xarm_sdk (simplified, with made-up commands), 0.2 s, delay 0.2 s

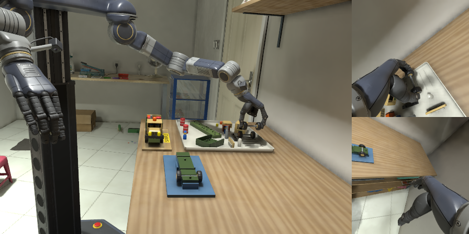R 400 -287 203, 0 0 -100, 100 0 0, 96, tips 15 -12 123, 21 106 124, 4 106 125, -13 107 122, -28 104 102. L 582 460 96, 0 0 -100, -74 -67 0, 66, tips 15 -7 125, 24 -87 126, 6 -87 125, -9 -40 59, -21 -41 53. Base. Camera 928 -538 387, -57 78 -27, 80 60 6
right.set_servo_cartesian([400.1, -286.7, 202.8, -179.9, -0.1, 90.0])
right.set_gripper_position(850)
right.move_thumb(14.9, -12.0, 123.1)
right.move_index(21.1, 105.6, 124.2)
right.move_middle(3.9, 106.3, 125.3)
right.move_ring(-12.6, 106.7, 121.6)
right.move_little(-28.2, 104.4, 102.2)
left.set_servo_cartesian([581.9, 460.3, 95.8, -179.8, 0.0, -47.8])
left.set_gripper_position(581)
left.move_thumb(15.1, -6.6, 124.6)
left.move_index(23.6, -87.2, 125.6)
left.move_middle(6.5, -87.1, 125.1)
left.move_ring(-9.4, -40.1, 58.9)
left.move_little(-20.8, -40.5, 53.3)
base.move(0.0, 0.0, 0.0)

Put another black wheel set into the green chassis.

right.set_servo_cartesian([400.8, -287.4, 202.2, -179.9, -0.1, 90.0])
left.set_servo_cartesian([594.7, 343.3, 99.5, -179.9, 0.1, -47.9])
left.set_gripper_position(449)
left.move_thumb(16.1, -29.2, 122.5)
left.move_index(22.7, -75.8, 125.5)
left.move_middle(6.3, -74.6, 123.1)
left.move_ring(-10.3, -41.1, 57.1)
left.move_little(-21.2, -41.6, 50.7)
